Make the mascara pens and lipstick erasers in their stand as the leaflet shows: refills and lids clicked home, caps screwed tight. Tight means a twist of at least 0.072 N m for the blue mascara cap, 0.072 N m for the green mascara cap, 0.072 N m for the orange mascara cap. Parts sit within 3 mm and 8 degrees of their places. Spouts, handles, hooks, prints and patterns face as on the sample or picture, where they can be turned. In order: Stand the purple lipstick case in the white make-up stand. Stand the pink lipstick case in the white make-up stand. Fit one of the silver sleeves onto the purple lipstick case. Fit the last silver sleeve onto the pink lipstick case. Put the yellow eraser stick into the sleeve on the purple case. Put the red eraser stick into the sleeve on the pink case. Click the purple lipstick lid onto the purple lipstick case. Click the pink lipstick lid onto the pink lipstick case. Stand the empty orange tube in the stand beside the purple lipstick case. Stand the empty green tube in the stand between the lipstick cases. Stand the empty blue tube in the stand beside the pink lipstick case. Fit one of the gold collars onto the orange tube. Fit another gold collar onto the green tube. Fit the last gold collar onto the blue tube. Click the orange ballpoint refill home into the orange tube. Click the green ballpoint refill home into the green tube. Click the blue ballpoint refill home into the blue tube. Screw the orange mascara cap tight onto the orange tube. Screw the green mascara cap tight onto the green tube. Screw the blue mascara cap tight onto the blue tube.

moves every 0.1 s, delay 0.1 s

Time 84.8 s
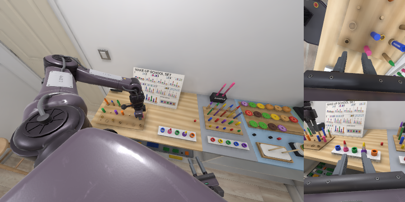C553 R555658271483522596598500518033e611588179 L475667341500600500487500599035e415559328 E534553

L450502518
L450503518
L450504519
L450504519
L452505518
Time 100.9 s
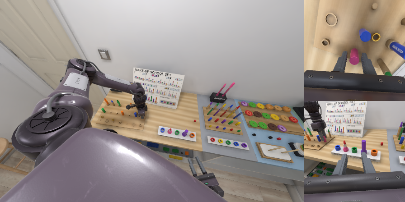C553 R555658271483522596598500518033e611588179 L479685351500600500487500599034e427566333 E534553

hold
L500499499500500500500
hold
hold
hold
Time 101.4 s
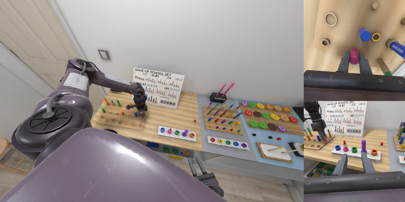C553 R555658271483522596598500518033e611588179 L480685351500600500487500599020e427566333 E534553

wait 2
L499497499
L499493499
L500487499
L501482498
L507479495e500489502
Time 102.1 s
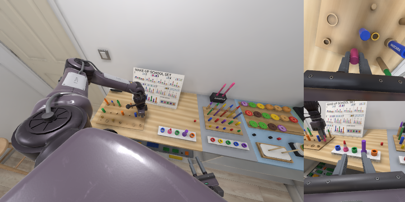C553 R555658271483522596598500518033e611588179 L480682351500600500487500599020e426564333 E534553

L515478489
L526479483
L535481477
L540482474
L541484473
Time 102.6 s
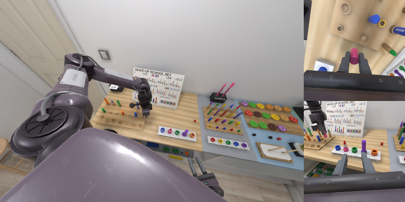C553 R555658271483522596598500518033e611588179 L491671345500600500487500599020e429561335 E534553

L541485473e537500509
L542486473
L542488473
L541490473
L538491475
